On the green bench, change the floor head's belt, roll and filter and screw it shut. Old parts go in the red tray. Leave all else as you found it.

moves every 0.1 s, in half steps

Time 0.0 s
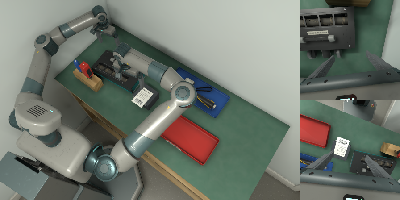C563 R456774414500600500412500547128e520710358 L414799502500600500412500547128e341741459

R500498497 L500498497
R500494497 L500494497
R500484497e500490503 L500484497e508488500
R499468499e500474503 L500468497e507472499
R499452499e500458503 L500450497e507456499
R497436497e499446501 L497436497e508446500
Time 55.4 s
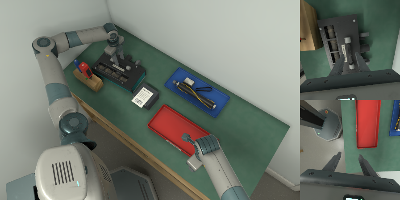C563 R535760301500600500576500565072e552674220 L432800469500600500555500584045e363708424

L500548497
hold
L497512497
hold
hold
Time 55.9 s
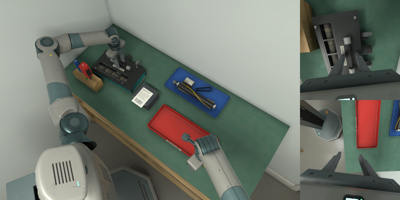C563 R535760301500600500576500565072e552674220 L432806469500600500555500584045e365709425

hold
L500498497500500500460
L500496497500500500460
L500496497500500500467
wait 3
L499494499
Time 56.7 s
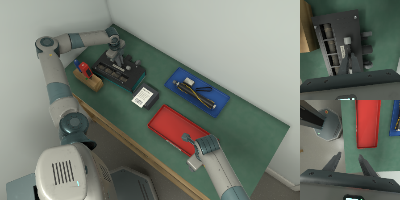C563 R535760301500600500576500565072e552674220 L433807469500600500555500584012e365709425

L499488499
L499482499
L500478497
L500478497
L500478497
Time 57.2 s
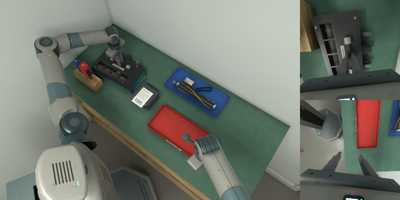C563 R535760301500600500576500565072e552674220 L433804469500600500555500584012e365709424

L499482499
L497486497
L497490497
hold
hold
hold
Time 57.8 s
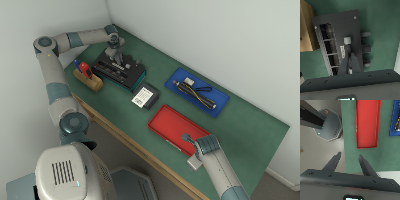C563 R535760301500600500576500565072e552674220 L432802469500600500555500584012e364708424

L500476497e499508501
L503452494
L524428482500494500500
L549420464500488500500
L586434439499478501500
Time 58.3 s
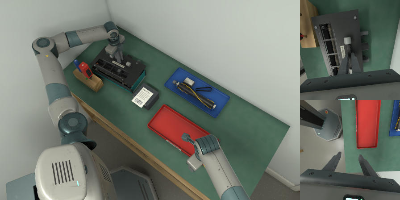C563 R535760301500600500576500565072e552674219 L435794467500600500552500585012e363709424

L613456421499472501500
L633478410499466501500
L641488404500464500500
L643494400500464500500
L644496398500464500500
